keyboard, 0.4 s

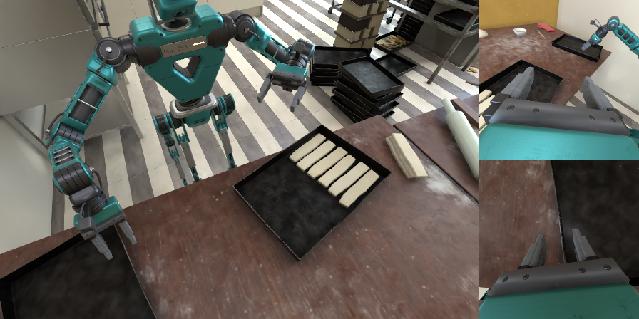R -328 611 193, 26 86 -44, -78 -8 -62, 52. L 95 462 565, -45 28 -85, -88 4 48, 94. Camera 1508, -3 80 60, 100 3 0

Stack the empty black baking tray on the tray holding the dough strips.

R> d6 f16 s11
